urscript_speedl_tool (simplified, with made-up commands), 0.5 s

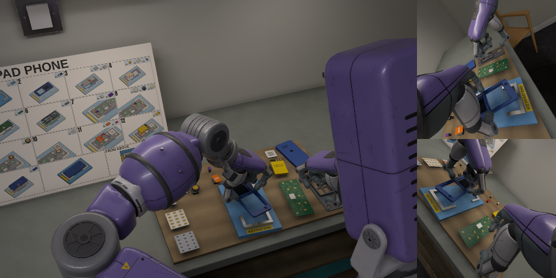R 241 716 685, 0 100 -1, -65 0 76, 26, tips 16 19 107, 16 75 108, 6 44 75, -10 40 66. L 83 711 679, -4 100 -3, -83 -5 -55, 28, tips 17 -18 107, 16 -77 108, 6 -44 63, -10 -42 56. Base. Camera 761, 0 63 78, 100 0 0

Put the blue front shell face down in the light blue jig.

right: speedl(in_tool([0.000, 0.000, 0.000, 0.00, 0.00, 0.00]), a=5)
right: rq_move(187)
right: set_thumb([0.000, 0.000, 0.000])
right: set_index([0.000, 0.000, 0.000])
right: set_middle([0.000, 0.000, 0.000])
right: set_ring([0.000, 0.000, 0.000])
left: speedl(in_tool([0.001, -0.020, 0.032, 0.00, -0.03, 0.54]), a=5)
left: rq_move(220)
left: set_thumb([0.000, 0.000, 0.000])
left: set_index([0.000, 0.000, 0.000])
left: set_middle([0.000, 0.000, 0.000])
left: set_ring([0.000, 0.000, 0.000])
set_base([0.000, 0.000, 0.000])
